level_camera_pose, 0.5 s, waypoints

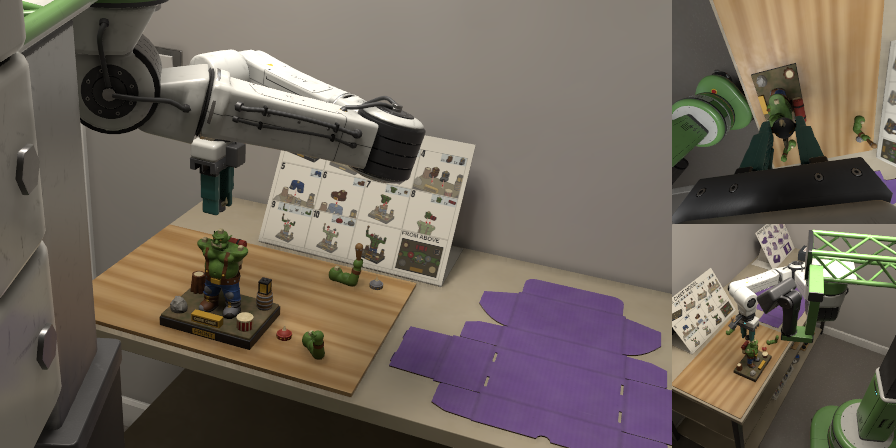R -167 574 1256, 0 100 0, 40 0 92, 33. Base. Camera 1651, 3 43 90, 100 -7 0
R458643564500600500540500592033 B500500500

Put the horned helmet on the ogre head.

R460648559500600500535500594029
